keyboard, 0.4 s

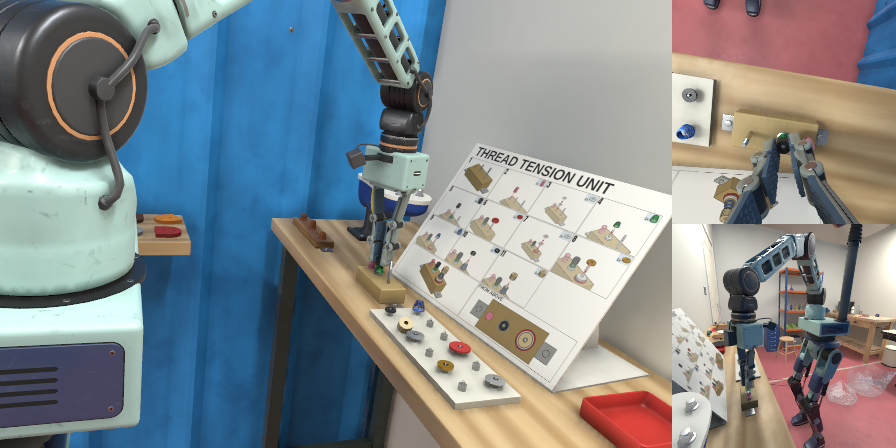R 120 302 948, 1 100 1, -70 0 71, 14. Base. Camera 372, 3 27 96, 99 -12 0

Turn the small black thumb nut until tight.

> a1 e46 j1 x5
